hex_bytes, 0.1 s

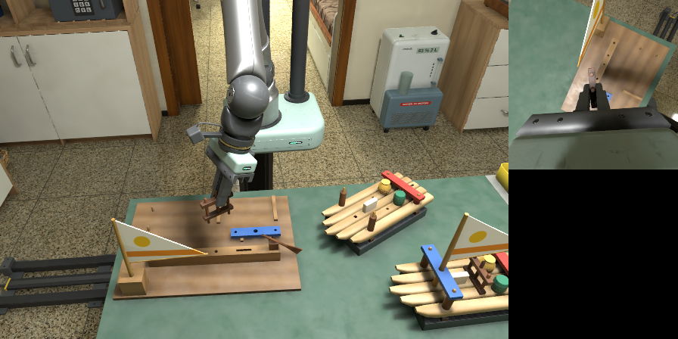R -88 565 587, -30 93 -19, -53 0 85, 11. Camera 780, -2 64 77, 100 3 0

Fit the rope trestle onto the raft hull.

75A78677285480772BFEF
